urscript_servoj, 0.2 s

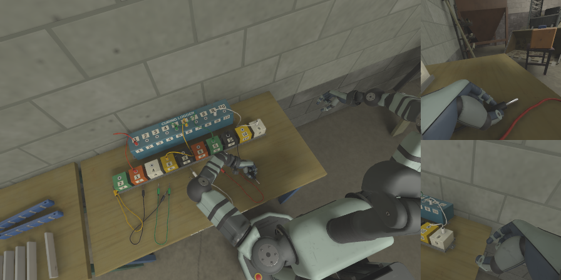R joints 159 17 -34 109 -45 -16 6, 505 -306 1074, 7 57 -82, 99 -14 -1, 15, tips 13 20 104, 12 59 106, 6 36 62, -8 34 55. L joints 92 28 50 84 15 -50 -77, 398 54 810, -65 -15 -75, -21 98 0, 3, tips 15 -29 104, 13 -50 104, 6 -38 53, -8 -35 47. Torso joints 702. Base. Camera 116 325 1915, 45 -12 -89, -37 -93 -6
servoj([2.7805, 0.3031, -0.6018, 1.8968, -0.7851, -0.2750, 0.1027]) # right
rq_move(206) # right
set_thumb([0.013, 0.020, 0.104]) # right
set_index([0.012, 0.059, 0.106]) # right
set_middle([0.006, 0.036, 0.062]) # right
set_ring([-0.008, 0.034, 0.055]) # right
servoj([1.6108, 0.4920, 0.8726, 1.4726, 0.2629, -0.8653, -1.3472]) # left
rq_move(247) # left
set_thumb([0.015, -0.029, 0.104]) # left
set_index([0.013, -0.050, 0.104]) # left
set_middle([0.006, -0.038, 0.053]) # left
set_ring([-0.008, -0.035, 0.047]) # left
set_torso([0.702])
set_base([0.000, 0.000, 0.0000])

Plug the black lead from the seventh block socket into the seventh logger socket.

servoj([2.7819, 0.3028, -0.6026, 1.8979, -0.7854, -0.2753, 0.1024]) # right
rq_move(207) # right
set_thumb([0.013, 0.019, 0.105]) # right
set_index([0.012, 0.059, 0.105]) # right
servoj([1.6387, 0.5059, 0.8764, 1.5018, 0.2719, -0.8626, -1.3327]) # left
rq_move(255) # left
set_thumb([0.014, -0.040, 0.100]) # left
set_index([0.015, -0.040, 0.101]) # left
set_middle([0.006, -0.038, 0.052]) # left
